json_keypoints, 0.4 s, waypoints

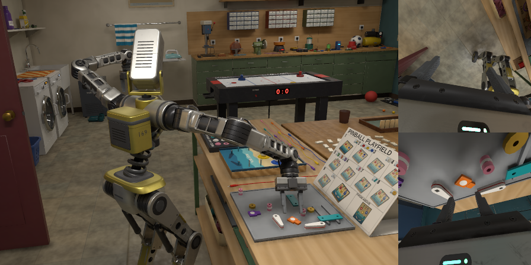R 138 -665 60, -45 -36 -82, 62 -78 0, 48. L 294 448 359, 0 0 -100, 0 -100 0, 110. Base. Camera -912 -1145 748, 71 63 -32, 65 -75 -3
{"right": {"points": [191.8, -622.4, 158.9, 117.1, -638.5, 60.3, 159.5, -691.7, 60.3]}, "left": {"points": [293.6, 447.9, 479.1, 293.5, 383.0, 359.1, 293.6, 513.0, 359.2]}, "base": [0.0, 0.0, 0.000]}

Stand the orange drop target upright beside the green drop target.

{"right": {"points": [177.7, -590.6, 151.3, 112.5, -646.6, 60.8, 173.7, -676.5, 60.9]}, "left": {"points": [293.6, 447.9, 479.1, 293.6, 383.0, 359.1, 293.6, 513.0, 359.2]}}
